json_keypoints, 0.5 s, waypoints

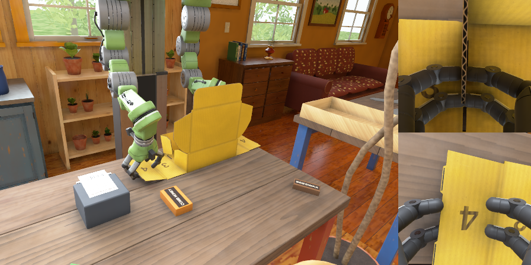R 435 -258 14, -34 12 -93, -16 97 18, 46, tips 18 -30 131, 18 31 131, -18 32 130, -18 -33 131. L 445 116 6, 34 0 -94, 1 -100 0, 0, tips 19 6 128, 18 -9 128, -18 -5 129, -18 5 129. Base. Camera 1185 -612 538, -71 57 -41, 60 80 7
{"right": {"points": [476.6, -272.4, 125.9, 440.5, -290.3, 8.2, 430.2, -226.3, 20.0], "thumb": [18.4, -30.5, 131.1], "index": [18.4, 31.4, 130.8], "middle": [-18.4, 32.0, 130.4], "ring": [-18.4, -33.3, 131.4]}, "left": {"points": [404.0, 115.8, 119.2, 444.8, 105.9, 6.3, 444.6, 125.9, 6.3], "thumb": [18.7, 5.7, 127.5], "index": [18.4, -9.2, 128.1], "middle": [-18.4, -5.2, 128.7], "ring": [-18.4, 5.0, 128.9]}, "base": [0.0, 0.0, 0.000]}

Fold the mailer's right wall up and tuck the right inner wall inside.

{"right": {"points": [445.1, -272.8, 141.1, 441.7, -282.5, 17.8, 417.2, -228.3, 29.1], "thumb": [18.4, -25.2, 129.9], "index": [18.4, 32.6, 131.2], "middle": [-18.4, 32.1, 130.3], "ring": [-18.4, -29.9, 130.4]}, "left": {"points": [401.7, 116.9, 96.3, 439.7, 106.9, -17.5, 439.5, 126.9, -17.6], "thumb": [18.5, -9.3, 117.8], "index": [18.4, 18.4, 110.7], "middle": [-18.4, 17.8, 110.6], "ring": [-18.4, -18.2, 110.3]}, "base": [0.2, -0.1, -0.001]}
